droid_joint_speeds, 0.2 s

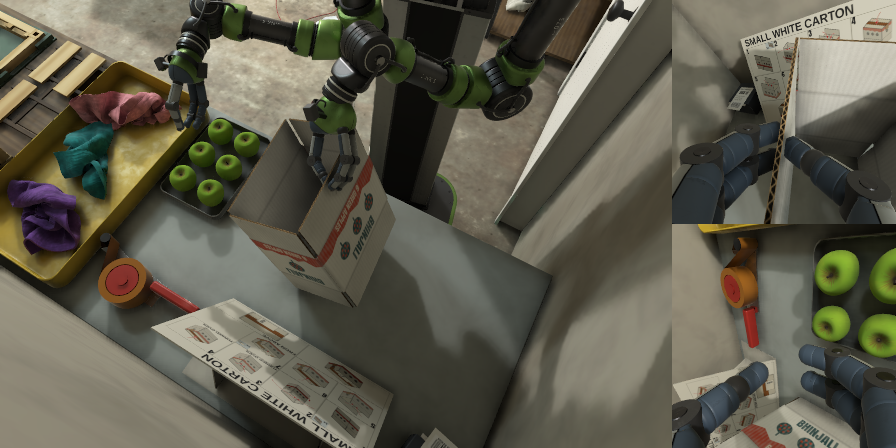R joints 78 -20 122 -101 79 -69, 336 -458 229, 67 7 -74, -74 11 -67, 24, tips 0 -21 145, 12 20 147, -12 20 147. L joints -59 2 125 -20 -84 109, 442 -83 332, 83 25 -50, -2 -88 -47, 0, tips 0 7 145, 12 -9 147, -12 -8 146. Torso joints 754. Base. Camera 855 63 1062, -41 -14 -90, -30 95 -1

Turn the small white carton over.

[0.00, 0.00, 0.00, 0.00, 0.00, 0.00, 0.81, 0.000, 0.000, 0.000, 0.000, 0.000, 0.000, 0.000, 0.000, 0.000, 0.47, -0.34, 0.33, 0.65, 0.30, -0.18, 1.00, 0.000, 0.000, 0.000, 0.000, 0.000, 0.000, 0.000, 0.000, 0.000, 0.000, 0.000, 0.000, 0.00]
